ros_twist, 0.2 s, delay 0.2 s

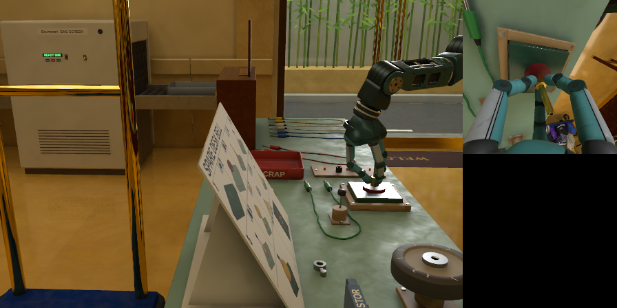R 566 -205 941, -10 25 -96, -37 89 27, 15, tips 0 -15 152, 15 8 152, -14 8 153. Base. Camera 1565 260 1323, -69 -66 -29, -69 73 0

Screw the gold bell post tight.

twist: {linear: {x: -0.006, y: 0.005, z: 0.000}, angular: {x: 0.04, y: 0.03, z: -2.10}}
gripper: {position: 0.000}
thumb: {thumb_x: 0.000, thumb_y: 0.000, thumb_z: 0.000}
index: {index_x: 0.000, index_y: 0.000, index_z: 0.000}
middle: {middle_x: 0.000, middle_y: 0.000, middle_z: 0.000}
cmd_vel: {linear: {x: 0.000, y: 0.000}, angular: {z: 0.00}}
